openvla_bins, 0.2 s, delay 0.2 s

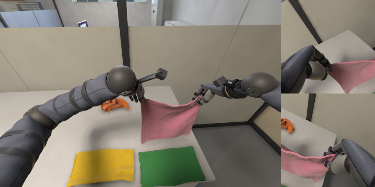R 261 42 523, -28 72 64, -7 -68 73, 0, tips 16 45 122, 27 54 126, 5 54 124, -12 49 122, -28 51 109. L 8 27 488, 25 69 68, 9 68 -73, 0, tips 19 -46 122, 16 -57 125, 4 -53 123, -12 -51 122, -28 -53 109. Base. Head 0 38. Camera 1437, 0 -79 -61

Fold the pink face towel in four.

128 133 131 125 128 128 0 128 128 128 128 128 128 128 128 128 128 128 128 128 128 128 128 133 132 126 128 128 0 128 128 128 128 128 128 128 128 128 128 128 128 128 128 128 128 128 128 128 128
